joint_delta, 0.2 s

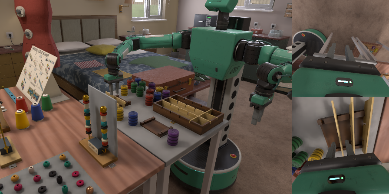R joints 84 39 -90 78 86 -85 -54, 692 -262 73, 0 0 -100, 100 7 0, 32. L joints 90 87 -88 115 91 -91 -58, 450 492 150, 0 0 -100, 100 6 0, 32. Torso joints 549. Base. Camera 1320 802 591, -58 -70 -41, -78 63 4

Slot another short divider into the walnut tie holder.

R484497484493493528499500 B500500500
